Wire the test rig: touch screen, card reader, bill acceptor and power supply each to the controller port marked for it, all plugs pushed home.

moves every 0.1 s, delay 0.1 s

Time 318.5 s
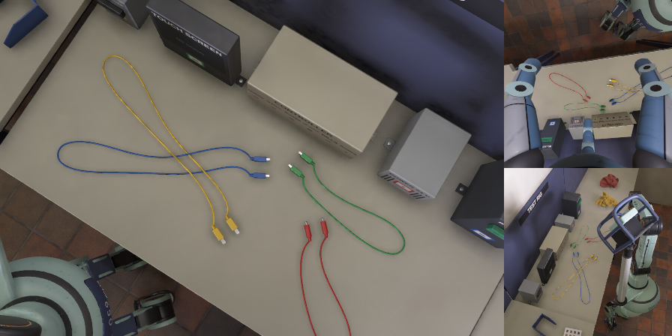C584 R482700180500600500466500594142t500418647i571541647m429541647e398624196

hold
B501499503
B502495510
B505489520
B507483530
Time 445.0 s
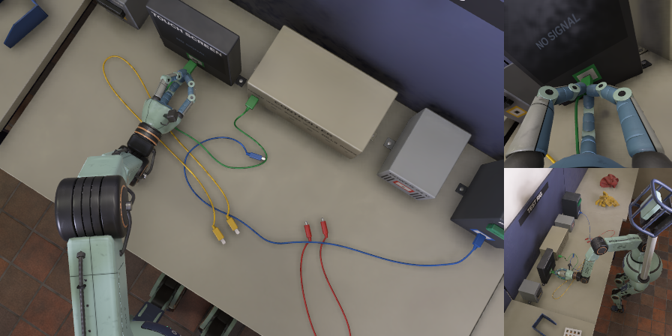C584 R459783334548510587539587469001t500489644i504502642m491507644e438696254

R504500505t500509496i493496495m512491493
R505499507t500510495i491495494m514490491
R506499508t500512494i489494493m516489490
R506499509i489493492m516488489
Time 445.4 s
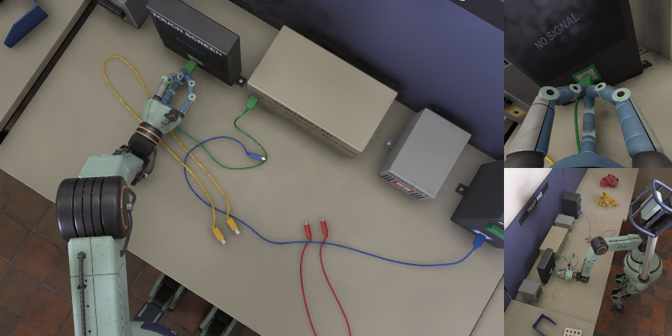C584 R460783335548510587539587469000t500490644i503502642m492507644e438696254

R508499510
R508499511
R508500511
R507500512
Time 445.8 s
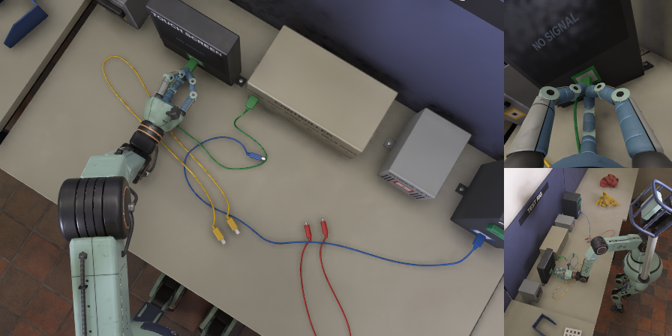C584 R461783336548510587539587469000t500491644i503501641m493507643e439696254

R508500512
hold
hold
R507499513
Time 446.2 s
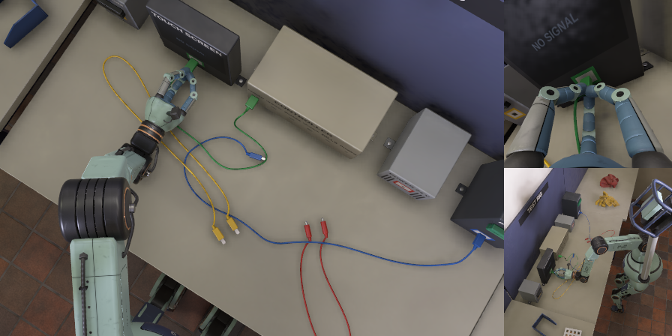C584 R461783336548510587539587469000t500491644i503501641m493507643e439696254

hold
hold
R503500506500500500500
R499500500i489494493m515489491
R499500499t500507496i495498497m510492495
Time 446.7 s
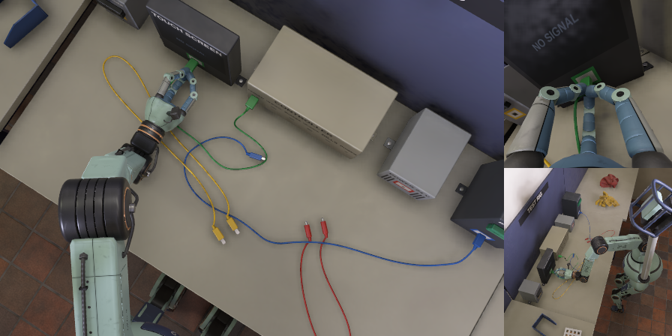C584 R461783336547510587539587469000t500491644i503501641m493507643e439695254

Rt500498500i505504502m498498500
Rt500491502i513509505m488503504
Rt500490502i513509505m487504504
Rt500491502i512508505m488503504
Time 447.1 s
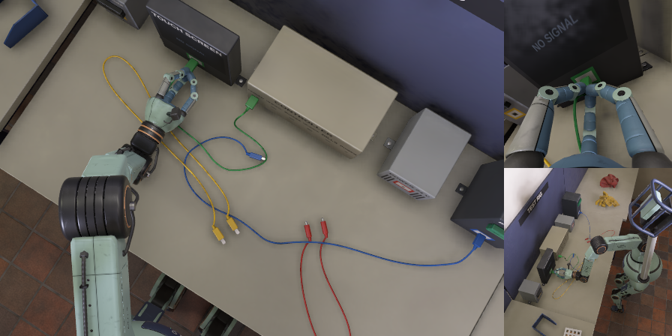C584 R460783335548510587539587469012t500483646i510505643m488509645e439696254

Rt500497501i510507504m492502502
Ri503502501m494500501
R500500498t500501500
R504499490t500501500i499499500
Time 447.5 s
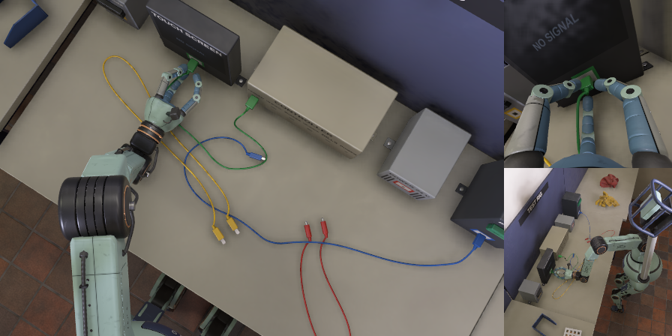C584 R461783336548510587539587469025t500480647i518510647m481510647e439696254

R508497481m500500501
R512490474501504501500m502500500
R514484471503510504500m504500499
R514484475504517506500
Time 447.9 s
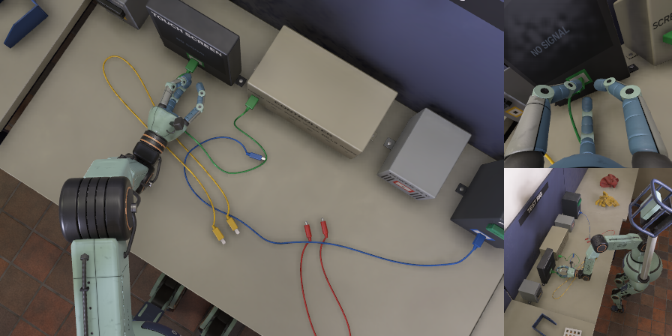C584 R465779325553510584534588468024t500481647i517510647m481510647e440690252

R513489478505523508500t500497500i502501500m500501499
R511493481506525510500
R511495482506526510500
R512496483506526510500i501501500
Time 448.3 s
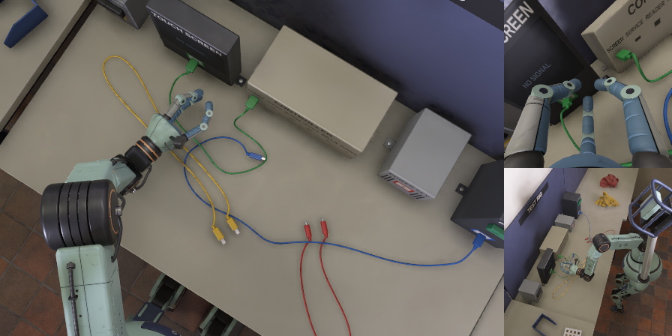C584 R471776317574512566514593467026t500478647i518510647m482511646e434686251

R511497484506526510500
R511498485506526510500
R511499485506526510500
R511500485506526510500
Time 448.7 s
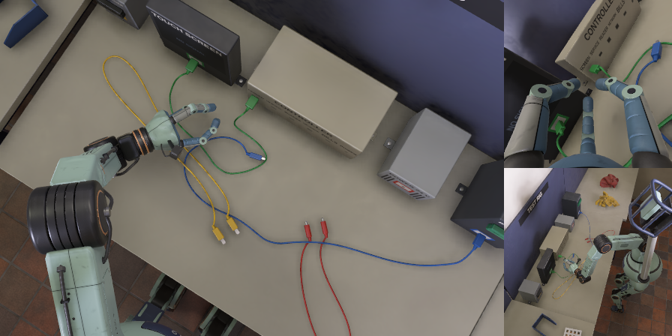C584 R477775309591520535488596476028t500478647i519511647m481511646e432685250

R512501484506526510500
R513502484506525510500
R514503484506525510500
R516506485506525510500
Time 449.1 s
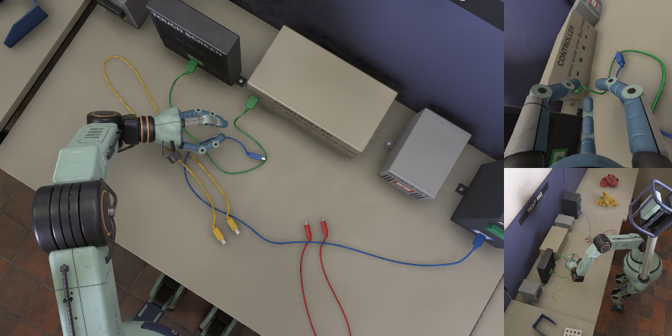C584 R482776301594533502467594493028t500478647i519511647m481511646e436686251

R517510487505523509500
R516513490504516507500
R515513493503510505500
R510509496501506502500
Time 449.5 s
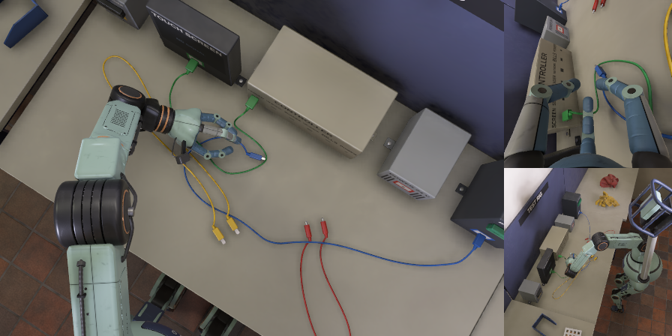C584 R490782294586546477456589512028t500478647i519511647m481511646e442689252

R504504498
R501501499
hold
hold
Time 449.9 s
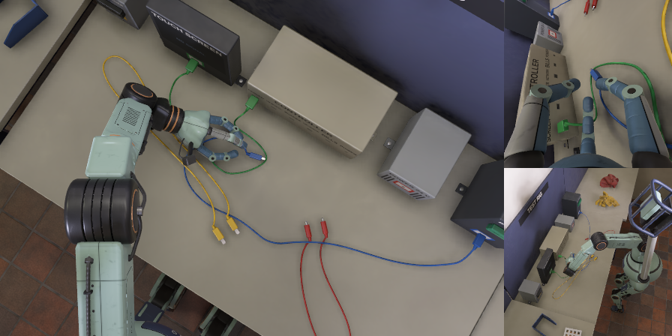C584 R491783294585546475456589513028t500478647i519511647m481511646e443690252

hold
hold
R510500494500497500500
R521502489500493501500
R523508487500492501500
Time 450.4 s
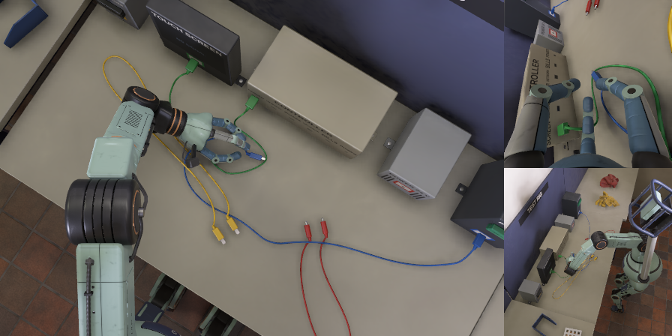C584 R496784291586547481454588510028t500478647i519511647m481511646e446687251

R518515489500494500500
R510519494500496500500
R502518499
R499511500
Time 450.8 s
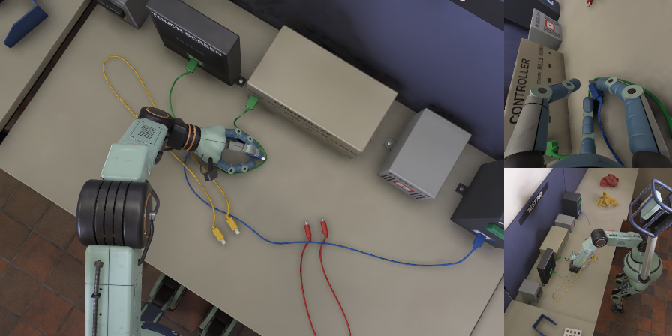C584 R500791289587547485454588508027t500478647i519510647m481509646e449689252

hold
hold
Rt500505500i495499500m504500501
hold
Rt500505500i495499500m505500500
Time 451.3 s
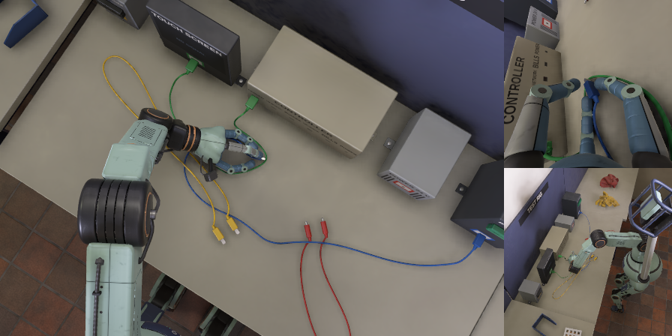C584 R500791289587547485454588508023t500480647i517508647m482508647e448690252

Rt500506500i495499500m506499500
Rt500505500i495498500m505499500
Rt500505500m505499500
Rt500506500i499500500m501501500
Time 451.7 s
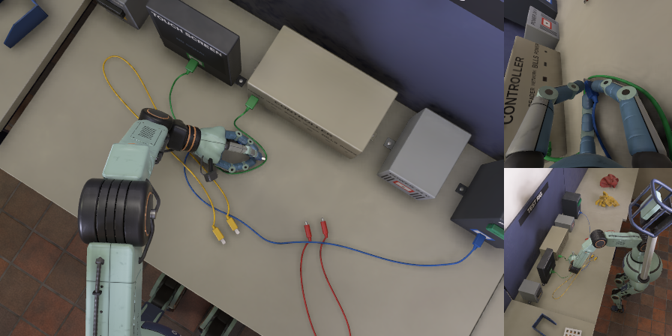C584 R500792289587547485454588508012t500487647i513507647m487506647e448690252

Ri500501499
Rt500506499
Rt500503498i494497498m506498498
Rt500507496i488493495m512494494
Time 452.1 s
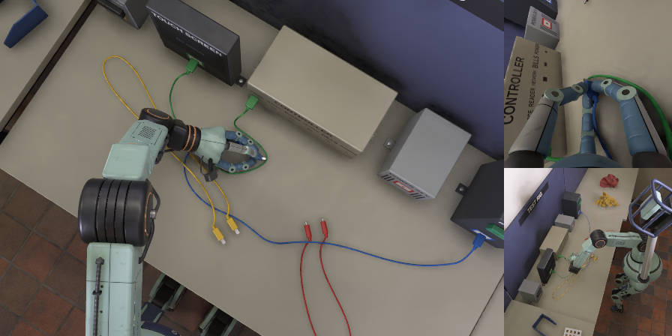C584 R500791289587547485454588508009t500492647i513507647m487507647e448690252

R500501500t500511493i483490490m517490490
R500499500t500512493i482491489m518490489
R500493500
R500486500m517492490
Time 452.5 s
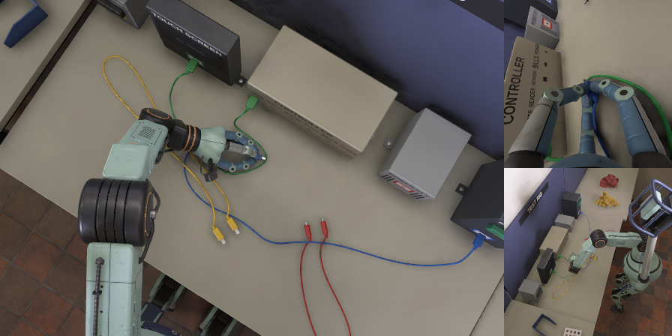C584 R500790289587547485454588508005t500493646i511505646m489505646e448689252

R500479500m517493490
R500475500t500510494
R500483500
hold
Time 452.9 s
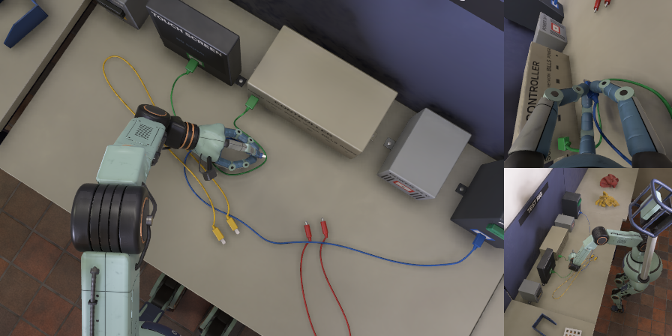C584 R500782289587547485454588508005t500494645i511506646m489505646e448682249

hold
hold
R504498499496497498500
R509496497491493495500
R513495495486489493500
